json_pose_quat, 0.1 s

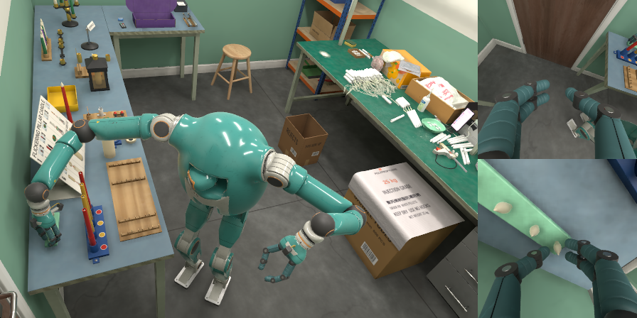R 515 -470 35, 14 6 -99, 6 100 7, 23, tips 0 -20 146, 12 20 147, -12 20 147. L 387 338 277, 53 -44 -73, -51 -85 14, 24, tips 0 21 145, 12 -20 146, -12 -20 146. Base. Camera 989 353 1260, -71 -20 -67, -40 91 14
{"right": {"position": [0.515, -0.470, 0.035], "rotation": [0.067, 0.032, 0.997, 0.034], "gripper": 0.023, "thumb": [0.000, -0.020, 0.146], "index": [0.012, 0.020, 0.147], "middle": [-0.012, 0.020, 0.147]}, "left": {"position": [0.387, 0.338, 0.277], "rotation": [0.161, 0.902, -0.222, 0.333], "gripper": 0.024, "thumb": [0.000, 0.021, 0.145], "index": [0.012, -0.020, 0.146], "middle": [-0.012, -0.020, 0.146]}, "base": [0.000, 0.000, 0.000]}

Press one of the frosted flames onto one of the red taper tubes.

{"right": {"position": [0.515, -0.470, 0.036], "gripper": 0.014, "thumb": [0.000, -0.015, 0.146], "index": [0.012, 0.014, 0.147], "middle": [-0.012, 0.014, 0.147]}}
